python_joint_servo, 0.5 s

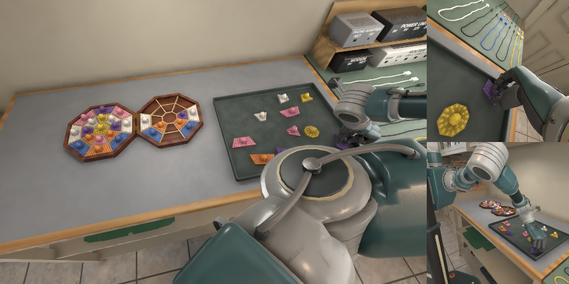R joints 63 137 -107 123 50 -69 131, 28 -594 830, 1 -1 -100, -59 -81 0, 11, tips 15 32 125, 24 60 126, 6 56 126, -10 40 66, -21 39 59. Torso joints 636. Base. Head -46 57. Camera 97 -55 1344, 38 -39 -84, -72 -69 0
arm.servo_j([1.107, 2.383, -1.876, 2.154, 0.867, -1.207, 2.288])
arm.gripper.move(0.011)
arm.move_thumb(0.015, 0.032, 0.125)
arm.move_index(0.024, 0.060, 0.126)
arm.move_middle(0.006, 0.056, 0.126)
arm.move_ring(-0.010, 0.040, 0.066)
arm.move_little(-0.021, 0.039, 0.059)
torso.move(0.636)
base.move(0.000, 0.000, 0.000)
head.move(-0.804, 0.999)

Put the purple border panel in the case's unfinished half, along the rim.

arm.servo_j([1.100, 2.394, -1.855, 2.162, 0.881, -1.214, 2.277])
arm.gripper.move(0.000)
arm.move_thumb(0.016, 0.044, 0.121)
arm.move_index(0.022, 0.054, 0.123)
arm.move_middle(0.006, 0.052, 0.123)
arm.move_ring(-0.009, 0.040, 0.061)
arm.move_little(-0.021, 0.040, 0.055)
head.move(-0.803, 0.998)
